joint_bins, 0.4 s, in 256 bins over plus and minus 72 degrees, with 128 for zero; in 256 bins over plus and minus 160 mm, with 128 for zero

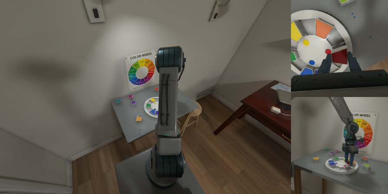R joints 24 40 -15 109 18 33 -25, 456 -282 62, 0 0 -100, -43 -90 0, 40. Torso joints 538. Base. Camera -3 118 750, 63 -28 -72, -40 -92 0

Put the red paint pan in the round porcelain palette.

128 130 129 128 128 127 128 79 128 128 128 128
